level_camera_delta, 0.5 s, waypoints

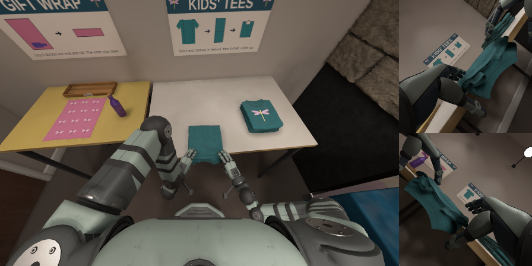R 116 667 269, -35 57 74, -24 -82 52, 81, tips 12 -10 103, 18 89 104, 3 90 105, -11 90 102. L -40 667 274, 26 76 59, -31 65 -70, 81, tips 12 11 103, 18 -89 104, 3 -90 105, -11 -91 102. Base. Head 0 56. Camera 676, 0 83 56, 100 0 0

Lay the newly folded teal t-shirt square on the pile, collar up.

R490508526507500503500t500500500i500500500m500500500r500500500 L509508523506502497500t500499500i500501500m500500500r500501500 B500500500
